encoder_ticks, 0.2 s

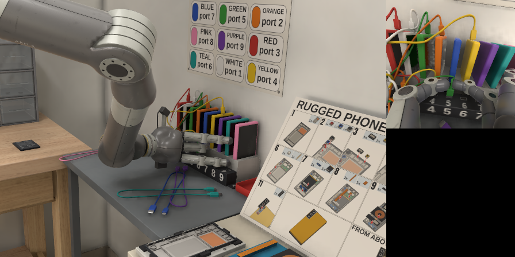R joints 55 100 44 97 -3 -84 63, 751 -169 71, 95 -29 -14, -29 -96 7, 3, tips 0 -15 157, 30 121 161, 0 12 160, -30 122 159. Torso joints 918. Base. Camera -263 -810 473, 80 53 -29, 56 -83 4
2673,3188,2548,3148,2012,1089,2766,3,0,-15,157,30,121,161,0,12,160,-30,122,159,918,0,0,2048

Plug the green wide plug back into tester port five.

2671,3192,2546,3135,2003,1099,2777,1,0,-14,157,30,122,159,0,10,160,-30,122,159,917,0,0,2048
